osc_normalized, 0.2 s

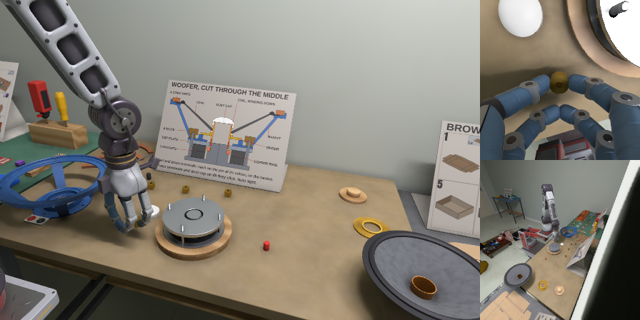R 578 -170 46, 0 1 -100, -35 -94 0, 15, tips 18 -16 146, 18 15 146, -18 5 146, -18 -6 146. Base. Camera 108 -533 488, 87 21 -45, 26 -96 5

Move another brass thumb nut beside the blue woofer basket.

[0.043, 0.046, 0.000, 0.000, 0.000, 0.222, 1.00, 0.000, 0.000, 0.000, 0.000, 0.000, 0.000, 0.000, 0.000, 0.000, 0.000, 0.000, 0.000, 0.000, 0.000, 0.000]
